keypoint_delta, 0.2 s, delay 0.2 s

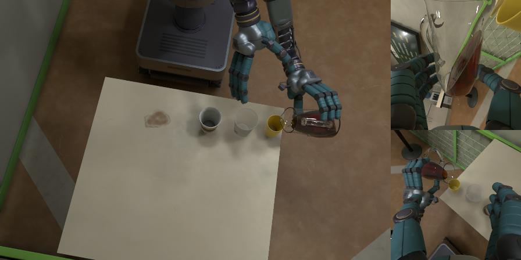R 319 1426 715, 34 74 -58, -86 0 -51, 202, tips 0 -119 232, 37 116 235, 0 116 235, -37 116 235. L 566 1583 612, 32 -2 -95, -35 93 -14, 110, tips 0 73 232, 37 -60 235, 0 -65 234, -37 -62 234. Camera 1701, 4 94 34, 100 -4 0

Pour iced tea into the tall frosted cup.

R500500500t500500500i500500500m500500500r500500500 L502492501508485502490510498t500463495i500517498m500516499r500517498
